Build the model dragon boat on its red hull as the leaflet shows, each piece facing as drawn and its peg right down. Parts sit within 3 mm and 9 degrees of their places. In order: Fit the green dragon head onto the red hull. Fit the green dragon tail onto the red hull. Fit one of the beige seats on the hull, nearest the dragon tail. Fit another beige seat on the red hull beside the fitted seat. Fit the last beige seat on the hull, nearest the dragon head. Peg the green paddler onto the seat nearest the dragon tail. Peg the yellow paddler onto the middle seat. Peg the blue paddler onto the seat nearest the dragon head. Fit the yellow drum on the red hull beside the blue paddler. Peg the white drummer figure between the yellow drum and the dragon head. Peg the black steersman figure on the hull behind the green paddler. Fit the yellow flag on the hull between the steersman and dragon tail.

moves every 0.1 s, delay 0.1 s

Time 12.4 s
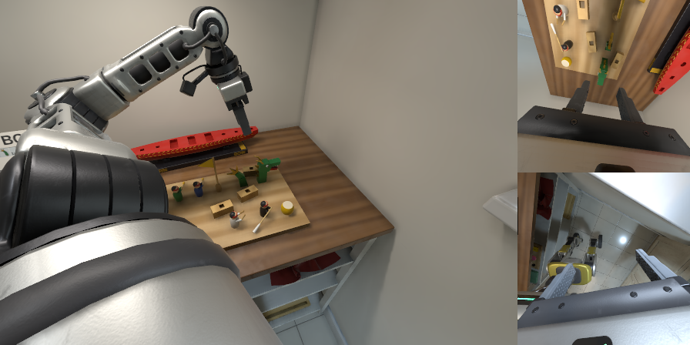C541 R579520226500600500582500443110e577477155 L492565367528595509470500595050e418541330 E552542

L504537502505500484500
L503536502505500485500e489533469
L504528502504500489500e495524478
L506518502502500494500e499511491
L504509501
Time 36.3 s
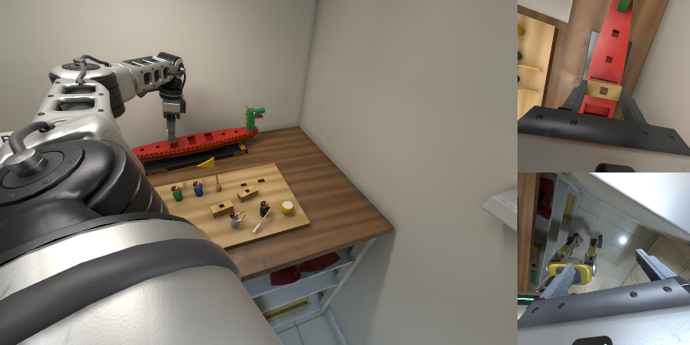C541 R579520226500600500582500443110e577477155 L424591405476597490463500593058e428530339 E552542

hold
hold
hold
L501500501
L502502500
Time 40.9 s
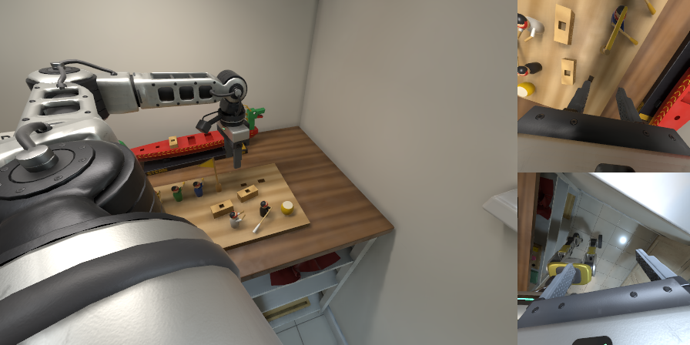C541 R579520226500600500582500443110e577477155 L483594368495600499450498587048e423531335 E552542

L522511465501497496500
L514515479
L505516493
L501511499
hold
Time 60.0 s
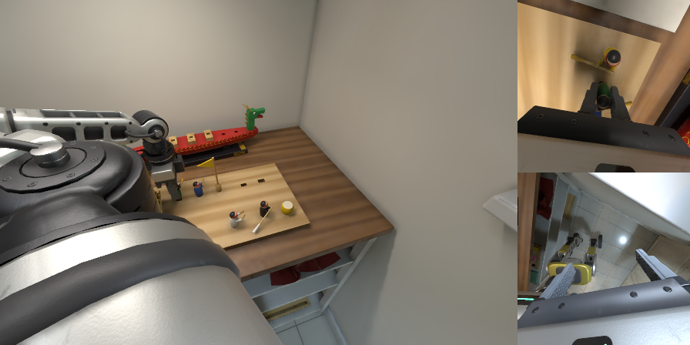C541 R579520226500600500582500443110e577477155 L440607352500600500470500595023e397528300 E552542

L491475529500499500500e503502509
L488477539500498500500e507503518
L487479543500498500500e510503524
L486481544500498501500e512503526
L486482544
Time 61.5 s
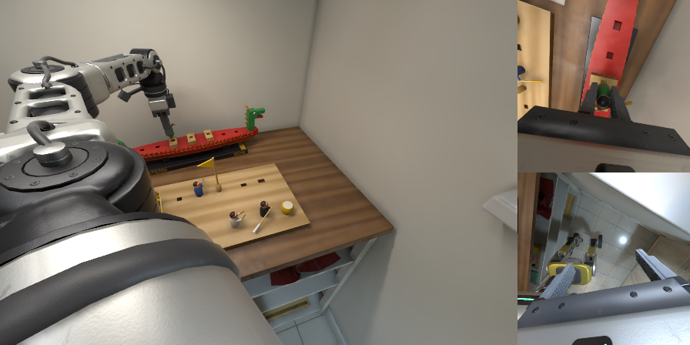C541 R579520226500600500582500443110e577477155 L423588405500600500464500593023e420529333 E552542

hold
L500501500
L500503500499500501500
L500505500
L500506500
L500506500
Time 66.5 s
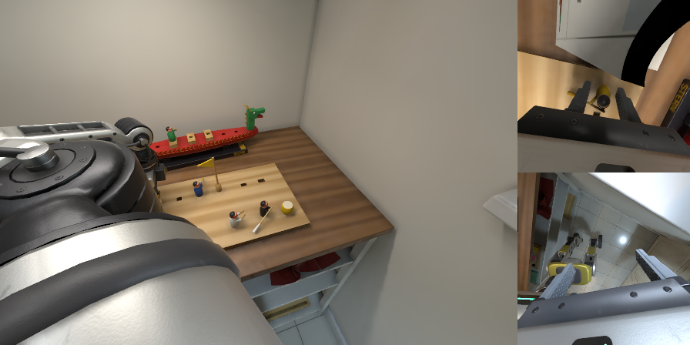C541 R579520226500600500582500443110e577477155 L425611347488599496470500595046e395533291 E552542

L500500499500500500460
L500500499500500500469
L500500500
hold
hold
L500494500
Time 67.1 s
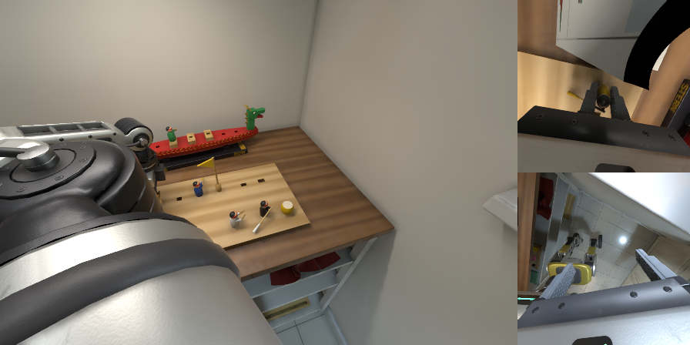C541 R579520226500600500582500443110e577477155 L425611346489599497470500595023e395533291 E552542

L501486501
L505476503
L512469507
L525475516e506502523
L534486527499499500500
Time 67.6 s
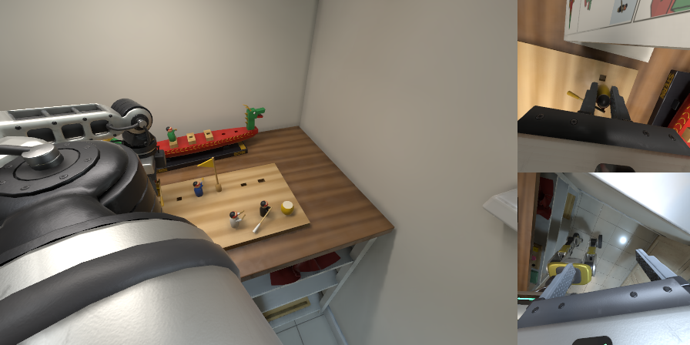C541 R579520226500600500582500443110e577477155 L429600349489599497470500595023e395530292 E552542

L529490538500498500500
L519489545
L509487549500499500500
L503486550500499500500e521502534
L499485550501498500500e522502532
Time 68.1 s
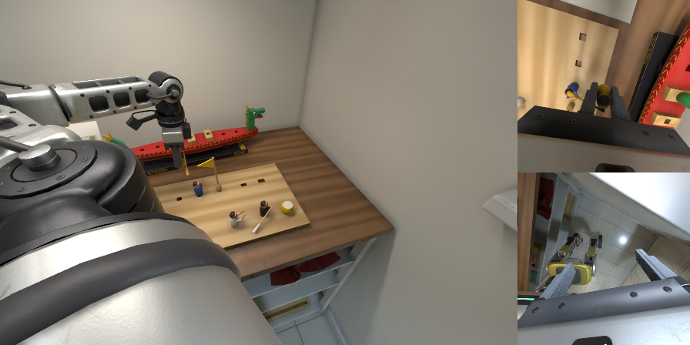C541 R579520226500600500582500443110e577477155 L440593372489599495467501594023e404531314 E552542

L496484550e524499531
L495485550501499501500
L494487550501499501500
L494491547
L495495543501499500500
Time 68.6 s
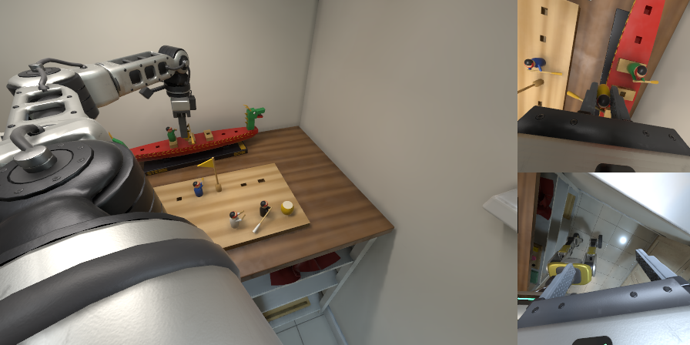C541 R579520226500600500582500443110e577477155 L438585399489599495464501593023e419530332 E552542

L496502530
L497511515501500501500
L497511505
L498505501
hold
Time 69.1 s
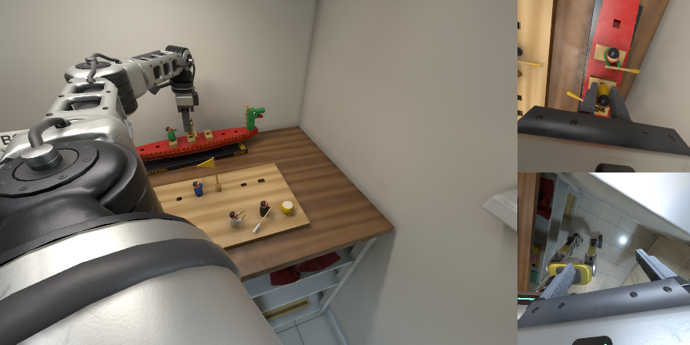C541 R579520226500600500582500443110e577477155 L437588410489599496464500593023e433530341 E552542

hold
L500501500
L500503500
L501505499
L501505499
L500505500
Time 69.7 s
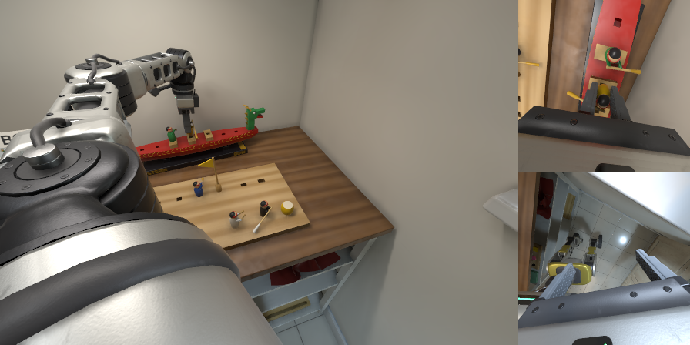C541 R579520226500600500582500443110e577477155 L438589410489599496464500593023e432530341 E552542

L499506500
L500506500
L500505500
L500505500
L500505500
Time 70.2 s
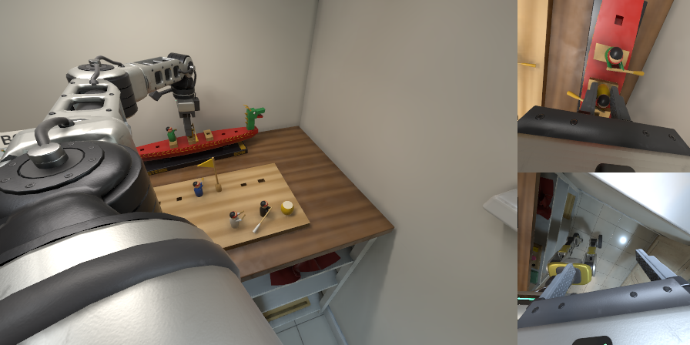C541 R579520226500600500582500443110e577477155 L437592410489599496464500593023e433531341 E552542

L500504500
hold
hold
L500500500
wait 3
L500501500500500500515
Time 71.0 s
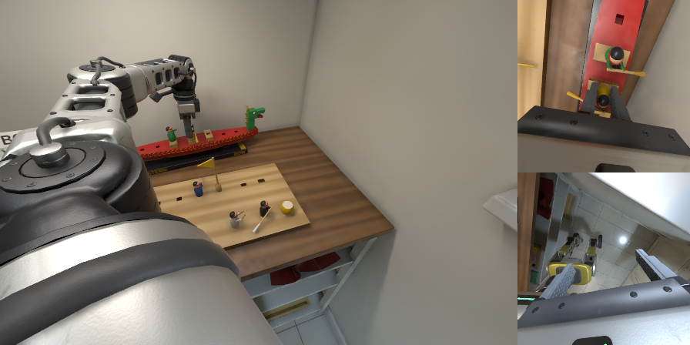C541 R579520226500600500582500443110e577477155 L437593410489599496464500593023e433531341 E552542

hold
hold
hold
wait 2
L501493501
L502484501
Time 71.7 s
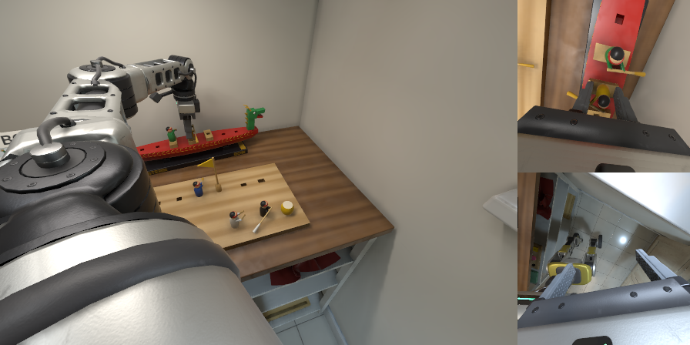C541 R579520226500600500582500443110e577477155 L437593410489599496464500593038e433531341 E552542

L503471500
L504464496
L506473483501500497500
L507486470502500494500
L507494460502501493500
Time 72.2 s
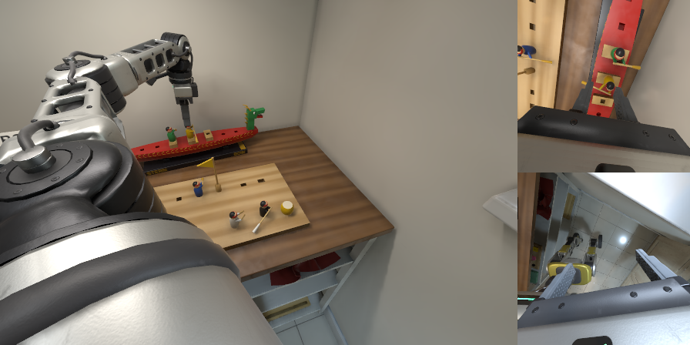C541 R579520226500600500582500443110e576477155 L440579405492600497464500593038e428529339 E552542

L509498454502502492500
L511500451502502490508e463507460
L512501451502502490500e467510459
L512504451502502490500e472511459
L511507451502501490500
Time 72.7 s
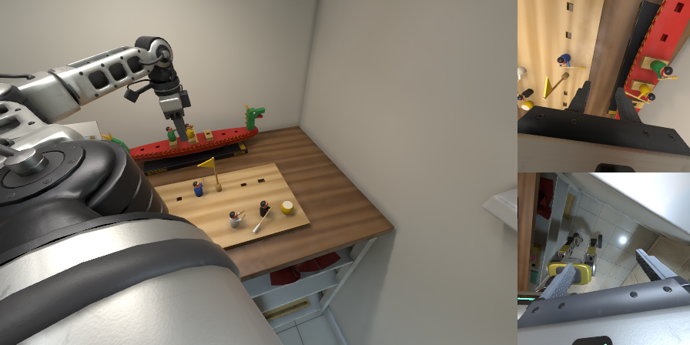C541 R579520226500600500582500443110e577477155 L445578380508600503467500594046e407532319 E552542

L511512452503501490500
L510518454503502490500
L509526462502502492500e488513461
L506534473500501495500e494512474
L504533485e497507486
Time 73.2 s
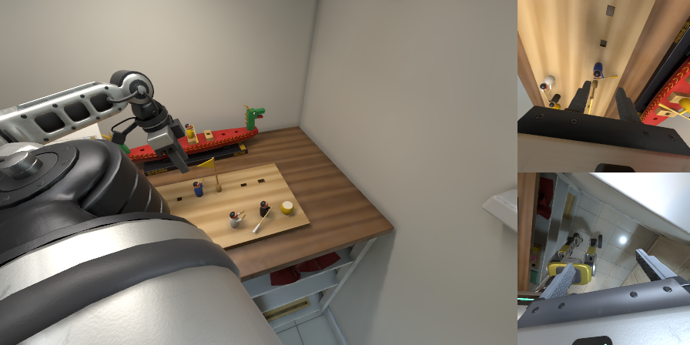C541 R579520226500600500582500443110e577477155 L450586359522597508470499595046e396538296 E552542

L503525494500500499500
L502515499
L501506500
hold
hold
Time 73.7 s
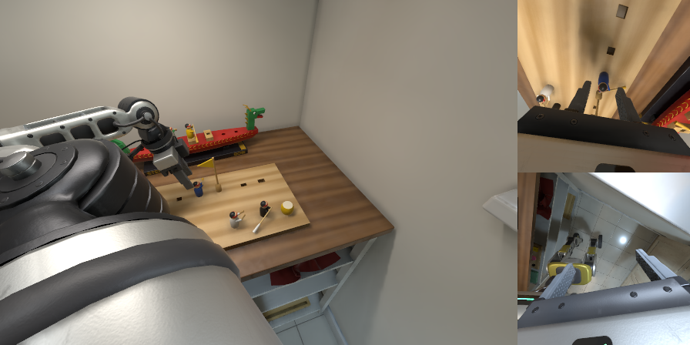C541 R579520226500600500582500443110e577477155 L451598355525597508470500595046e395540292 E552542

L502507501
L504516502
L505523502
L506526502e504507509
L506521502
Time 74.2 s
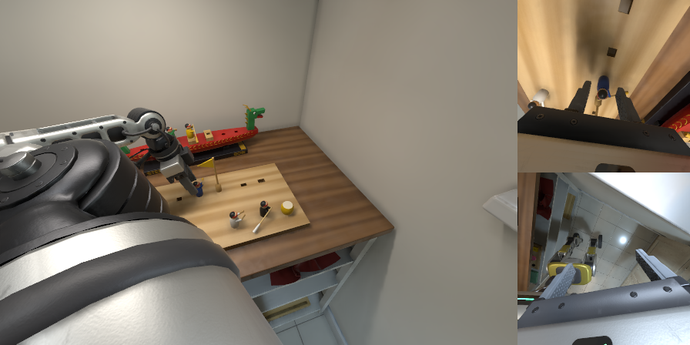C541 R579520226500600500582500443110e577477155 L453606355525597508470500595046e396540294 E552542

L504514501500500500500
L502507500
hold
hold
L499500500500500500460
L499500500500500500460
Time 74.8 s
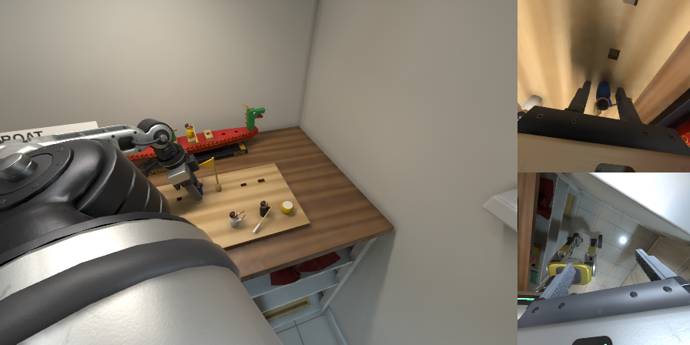C541 R579520226500600500582500443110e577477155 L455611356525597508470500595046e397542297 E552542

L500500500500500500460
L500500500500500500490
L500500500500500500490
L500500500500500500490
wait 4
L500493500
L500485501
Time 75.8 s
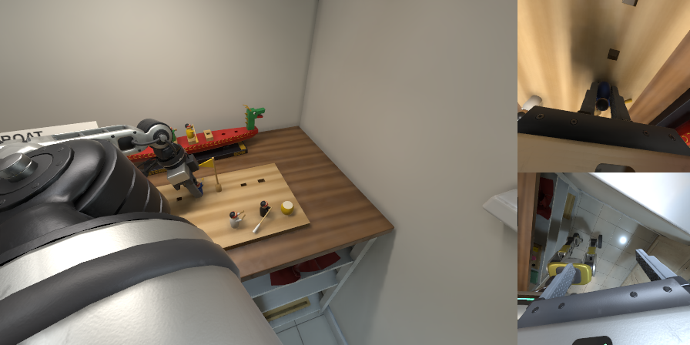C541 R579520226500600500582500443110e577477155 L455611356524597508470500595023e397542297 E552542

L498474508
L497465517e502498508
L496463528e506499518
L496464537500499500500e509496526
L497470543500498500500e513492533
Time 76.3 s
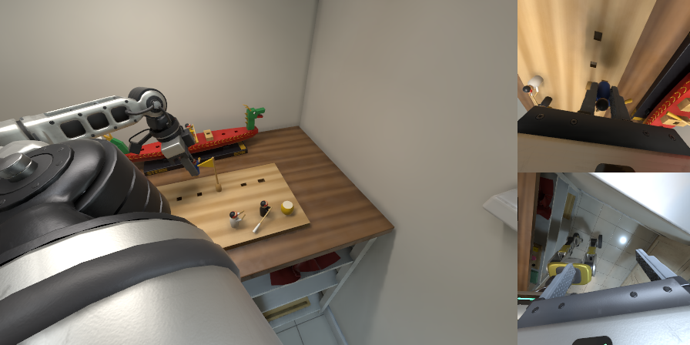C541 R579520226500600500582500443110e577477155 L453594366525597508470500595023e398540300 E552542

L498477548500498500500e516492535
L499484551500498501500e521493538
L501489554501498501500
L501493554501498500500
L500496554501498500500
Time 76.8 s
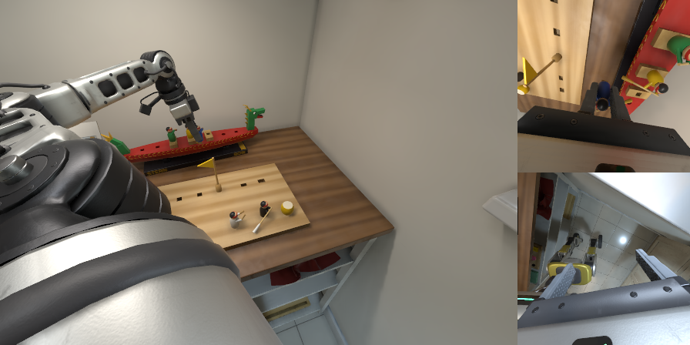C541 R579520226500600500582500443110e577477155 L453584393524597508466501594023e409536321 E552542

L500500551501498501500
L500504547501498501500
L500510532
L499516515
L498513505
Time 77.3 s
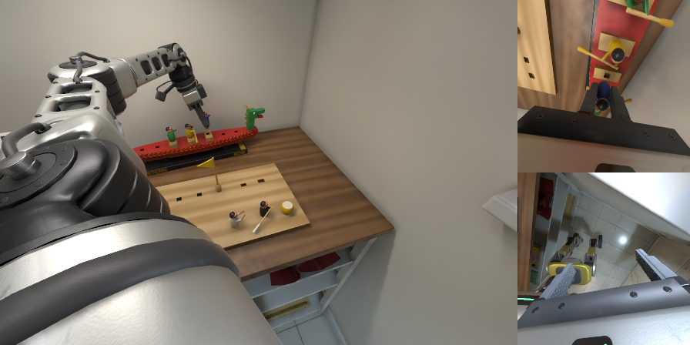C541 R579520226500600500582500443110e576477155 L453586415524597508464501593023e428529339 E552542

hold
hold
hold
L500501499
L500503499
L500505499
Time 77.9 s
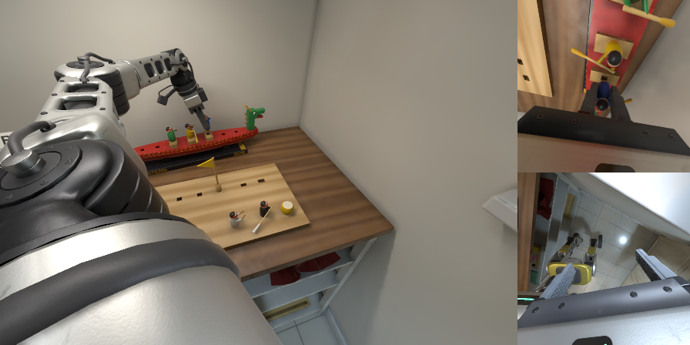C541 R579520226500600500582500443110e577477155 L453588416524597509464500593023e430530340 E552542

L500506499
L500506500
L500506500
L500506500
L500505500
